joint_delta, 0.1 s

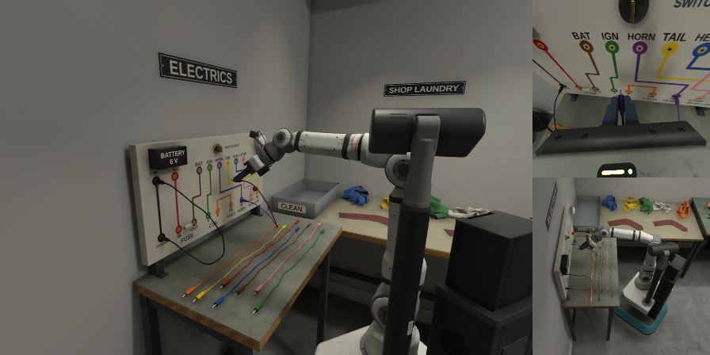R joints -31 -4 93 21 43 -27, 496 330 267, 51 59 -63, 76 -65 0, 11. Torso joints 231. Base. Camera -420 597 492, 90 -37 -23, -38 -93 0

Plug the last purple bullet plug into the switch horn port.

R484524441383509654490 B500500500
